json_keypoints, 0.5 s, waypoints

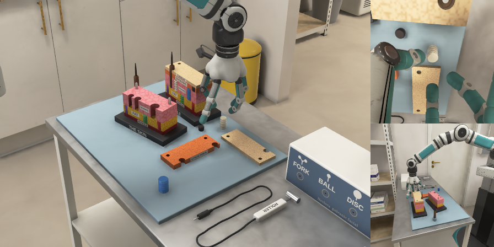R 614 -397 89, -1 1 -100, 34 -94 -1, 40, tips 0 -28 147, 113 -37 129, 16 23 147, -16 23 147, -111 -36 131. Base. Camera -431 -963 793, 70 46 -54, 55 -84 0
{"arm": {"points": [614.4, -398.0, 208.8, 603.4, -369.3, 89.1, 624.0, -425.4, 88.6], "thumb": [0.0, -27.8, 146.7], "index": [112.7, -37.1, 129.2], "middle": [16.2, 22.7, 146.9], "ring": [-16.4, 22.7, 146.6], "little": [-110.9, -35.9, 131.0]}, "base": [0.0, 0.0, 0.000]}

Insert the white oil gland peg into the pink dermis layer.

{"arm": {"points": [614.6, -396.6, 188.8, 604.0, -368.7, 68.8, 624.6, -424.1, 68.7], "thumb": [0.0, -27.2, 146.0], "index": [111.9, -36.4, 130.2], "middle": [16.0, 22.9, 147.1], "ring": [-16.1, 22.1, 146.1], "little": [-113.2, -36.4, 128.7]}}
